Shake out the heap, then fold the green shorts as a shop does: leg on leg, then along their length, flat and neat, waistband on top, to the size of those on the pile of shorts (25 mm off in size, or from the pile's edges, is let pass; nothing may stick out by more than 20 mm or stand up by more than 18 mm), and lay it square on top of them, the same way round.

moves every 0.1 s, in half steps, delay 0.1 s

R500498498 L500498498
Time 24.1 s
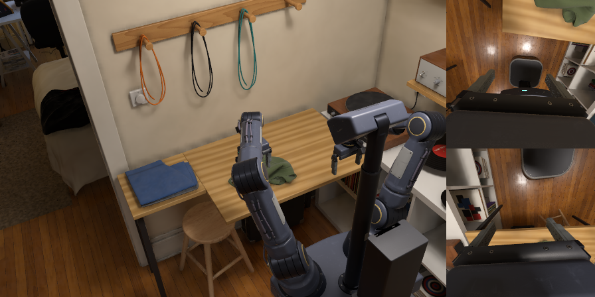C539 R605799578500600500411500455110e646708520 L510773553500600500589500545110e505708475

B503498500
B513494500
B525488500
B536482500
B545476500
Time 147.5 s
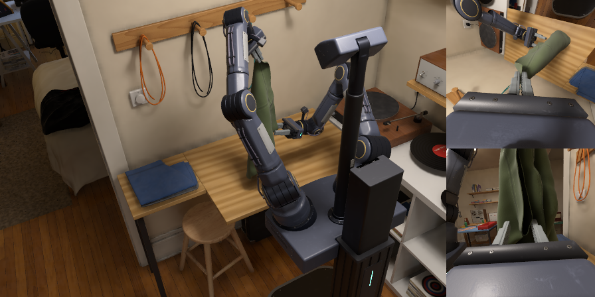C539 R532775622413471459457501590044e613720634 L522689618534587537426549454003e501685533

hold
hold
hold
hold
hold
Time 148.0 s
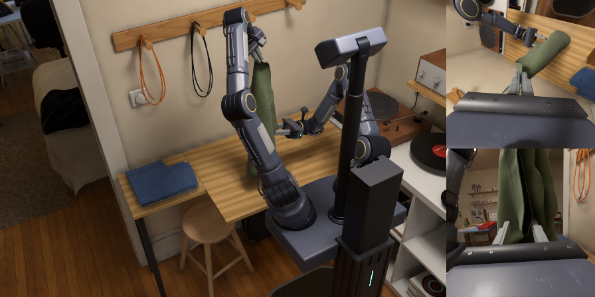C539 R532775622413471459457501590044e613721634 L522689618534587537426549454003e501685533

hold
hold
hold
hold
hold
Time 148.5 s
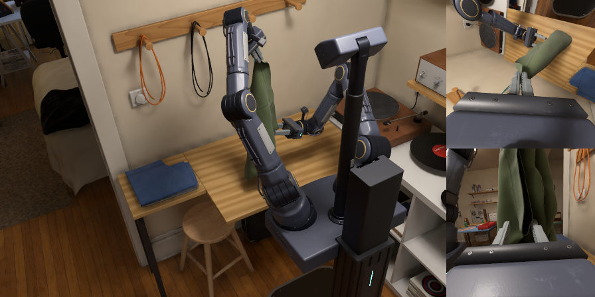C539 R532775622413471459457501590044e613721634 L522689618534587537426549454003e501685533

hold
hold
hold
hold
hold
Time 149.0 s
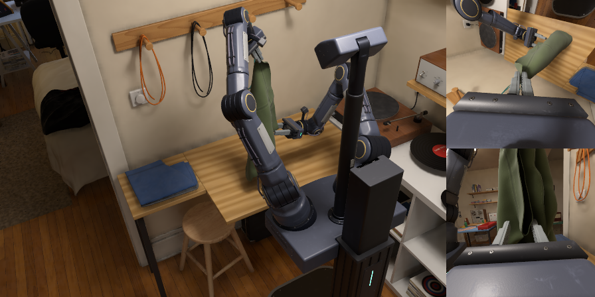C539 R532775622413471459457501590044e613721634 L522689618534587537426549454003e501685533

hold
hold
hold
hold
hold
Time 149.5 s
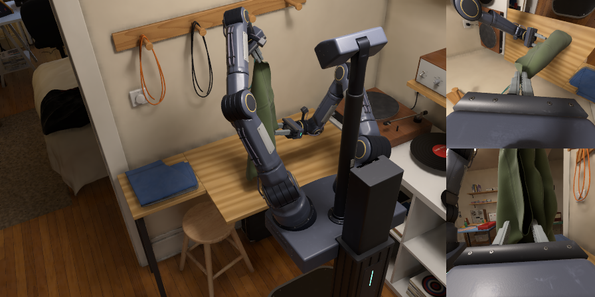C539 R532775622413471459457501590044e613721634 L522689618534587537426549454003e501685533

hold
hold
hold
hold
hold
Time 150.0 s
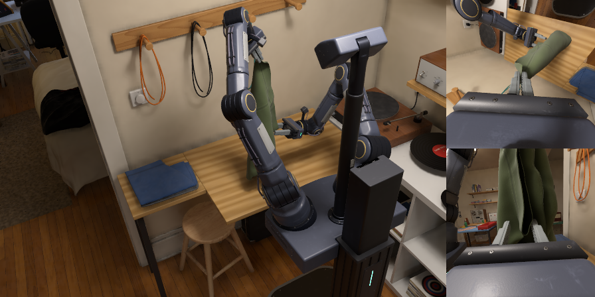C539 R532775622413471459457501590044e613721634 L522689618534587537426549454003e501685533

hold
hold
hold
hold
hold
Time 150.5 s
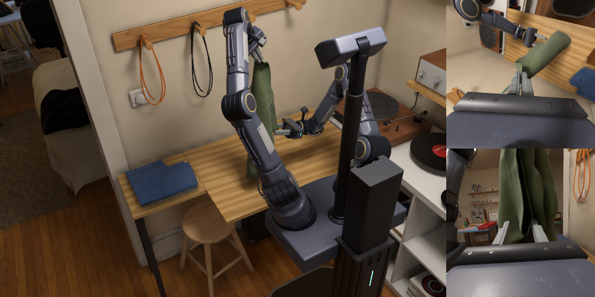C539 R532775622413471459457501590044e613721634 L522689618534587537426549454003e501685533

hold
hold
hold
hold
R496498496500500500496
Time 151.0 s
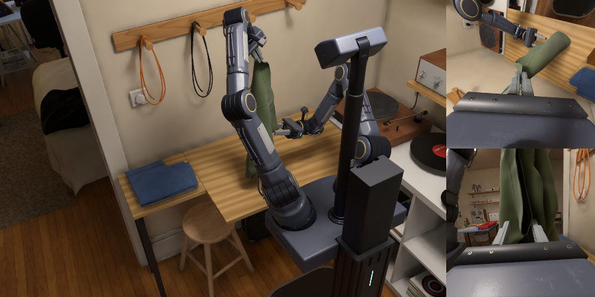C539 R532775622413471460457501590044e613721634 L522689618534587537426549454003e501685533

R492496496500500500460
R494496496502500500460
R498498496502500500460
R500500498500500500500
hold
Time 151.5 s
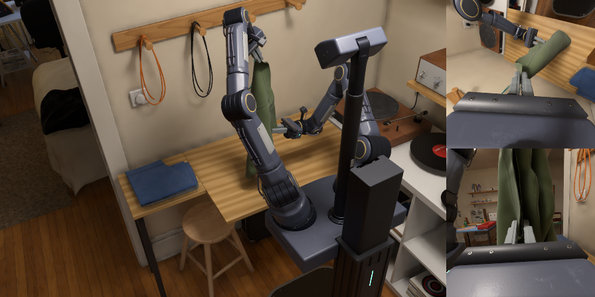C539 R531775622413471459457501590003e612720634 L522689618534587537426549454003e501685533

R502498498
hold
hold
hold
hold
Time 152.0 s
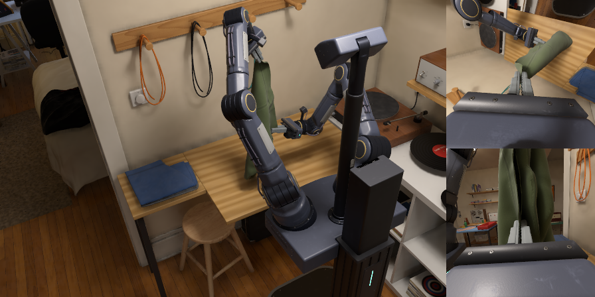C539 R531775622413471459457501590003e612720634 L522689618534587537426549454003e501685533

hold
hold
hold
hold
hold
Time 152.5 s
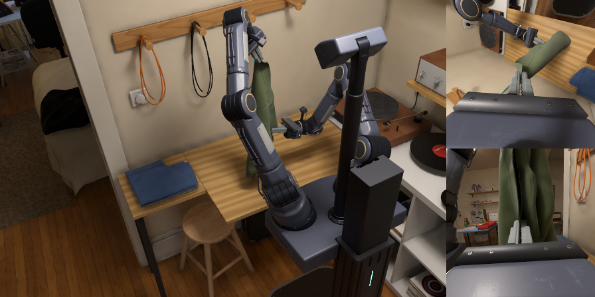C539 R531775622413471459457501590003e612720634 L522689618534587537426549454003e501685533

hold
hold
hold
hold
hold
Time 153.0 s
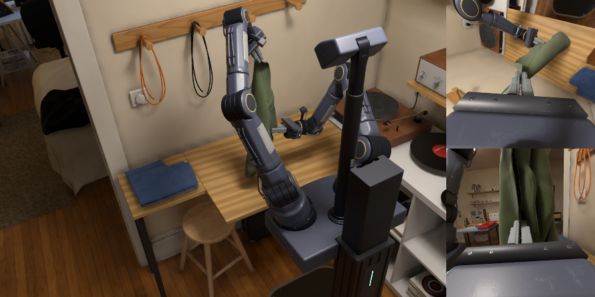C539 R531775622413471459457501590003e612720634 L522689618534587537426549454003e501685533

hold
hold
hold
hold
hold
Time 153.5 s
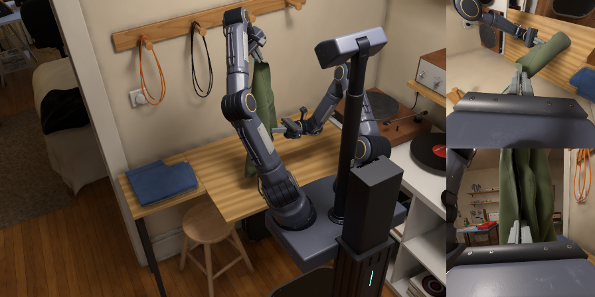C539 R531775622413471459457501590003e612720634 L522689618534587537426549454003e501685533

hold
hold
hold
hold
hold
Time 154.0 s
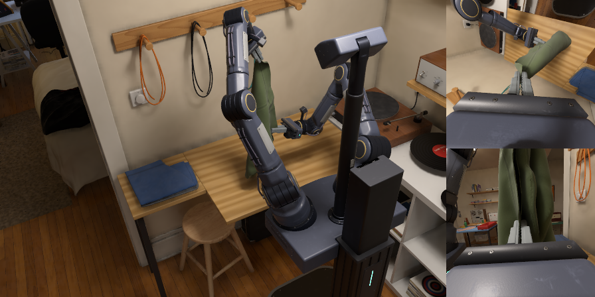C539 R531775622413471459457501590003e612720634 L522689618534587537426549454003e501685533

hold
hold
hold
hold
hold
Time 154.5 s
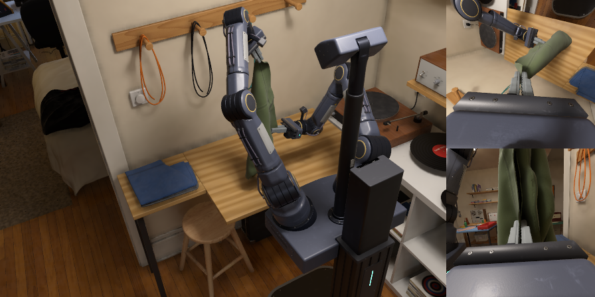C539 R531775622413471459457501590003e612720634 L522689618534587537426549454003e501685533

hold
hold
hold
hold
hold
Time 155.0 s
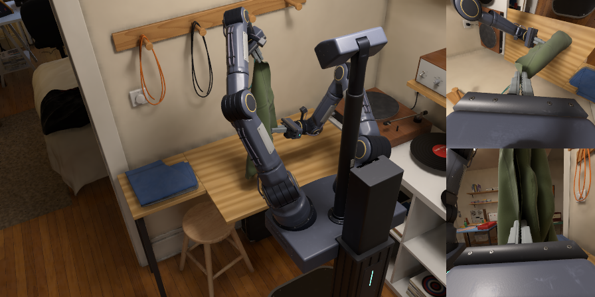C539 R531775622413471459457501590003e612720634 L522689618534587537426549454003e501685533

R506498502502500496500 L500498496500498498500
R512498504504500494500 L498496494498492494500
R518494508506500490500 L496496494496486488500
R522492510506500488500e510468480 L496498496496484484500
R526490512508500484500 L494498496494482482500
R528488514508500484500 L492498494494480480500
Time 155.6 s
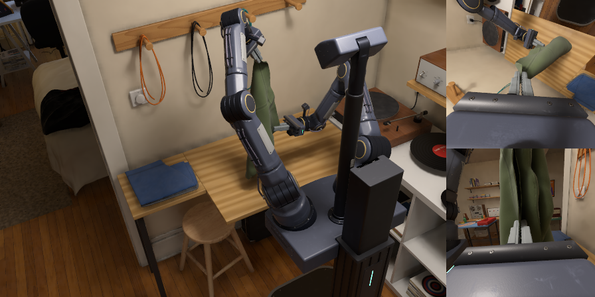C539 R535774624411481458458501591003e615713629 L521689617538584538436554445003e499686531

R530484516508500484500 L492498494494480480500
R530482516508500484500 L492500496494478480500
R528480516508500484500 L490500496494478480500
R528480516510500482500 L490500496494480480500
R528478516510500484500 L488498496494480482500
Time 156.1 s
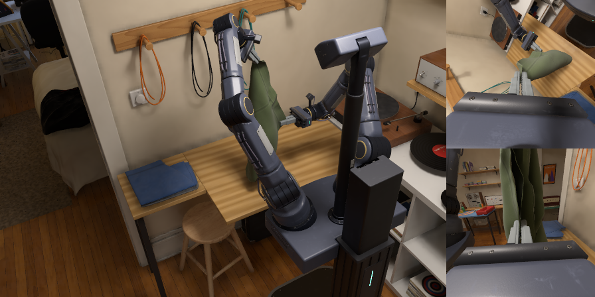C539 R543770629409498458458500591003e621703621 L519689617546579541459560431003e498685526

R528476516508500484500 L490500496494480482500
R530474518508500484500 L490500496494478480500
R530474516508500484500 L488500496494478480500
R530472516510500482500 L486500496494480480500
R530472518510500482500 L486502496494482480500
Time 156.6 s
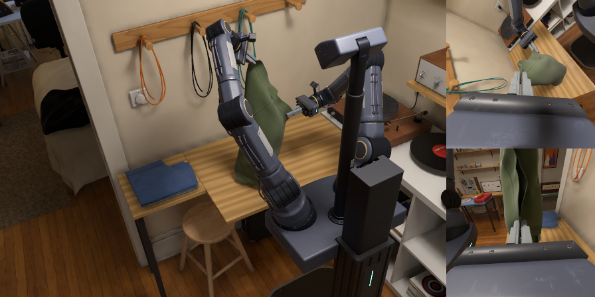C539 R551763634411517459458499591003e626694611 L515690616552572546487560421003e497685521

R530470520512502482500 L488502494494484478500
R534466522512504480500 L488504496494486474500
R536460522514504478500 L484506496494488474500
R538456524514504478500 L482508496494486474500
R536454524514504478500 L484508496494486476500
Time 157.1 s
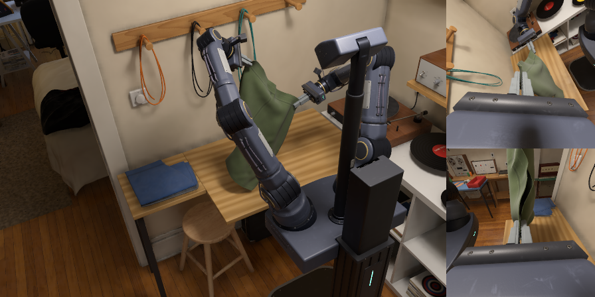C539 R559755640414537464460497592003e632688599 L511692616560563549509556417003e497685517

R538452526514506478500 L484510496494488476500
R536450524514504480500 L482510498494488474500
R532446522514504480500 L480512498492488474500
R526446520514504478500 L482512498494488474500
R524446520514506478500 L484512498494486474500
